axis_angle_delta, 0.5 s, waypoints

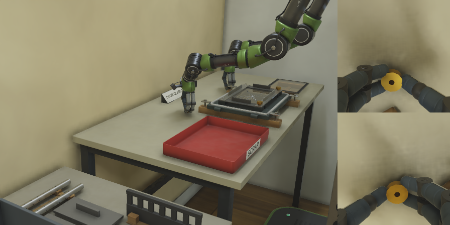R 592 -244 26, -1 0 -100, -77 64 0, 14, tips 0 -14 144, 12 17 146, -12 16 146. L 592 234 26, 0 -1 -100, 77 -64 0, 13, tips 0 16 144, 12 -14 145, -12 -15 146. Base. Camera -195 1729 578, 48 -81 -32, -86 -51 2

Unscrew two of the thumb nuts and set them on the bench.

right position: -0.1 0.0 -0.8; rotation: -0.35 -0.86 0.37 0.3; gripper: 2.7; thumb: 0.0 -0.9 0.1; index: 0.0 0.8 0.0; middle: 0.0 0.8 0.0
left position: 0.0 -0.1 -0.7; rotation: 0.37 -0.92 0.15 0.2; gripper: 2.7; thumb: 0.0 0.8 0.0; index: 0.0 -0.9 0.0; middle: 0.0 -0.9 0.1
base: 0.0 0.0 0.0
